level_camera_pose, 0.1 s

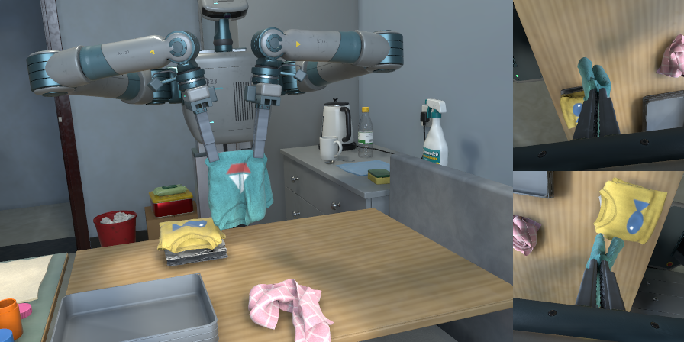R -116 216 1111, 19 98 1, -26 4 97, 6. L -9 220 1140, -15 99 -7, 26 -3 -97, 4. Base. Camera 478, -1 23 97, 100 5 0
R471554528519598501474504597006 L498555535485599493526497403004 B500500500

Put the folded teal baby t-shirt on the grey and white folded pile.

R459554521519598499474506596006 L486555528485598490526494404000
